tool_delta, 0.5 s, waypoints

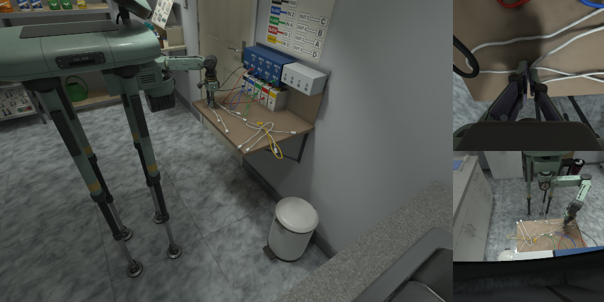R -75 664 1272, 0 100 1, 44 1 -90, 2. Base. Camera 1495, 2 63 78, 100 -2 0

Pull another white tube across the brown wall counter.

R500500501500500500518 B500500500
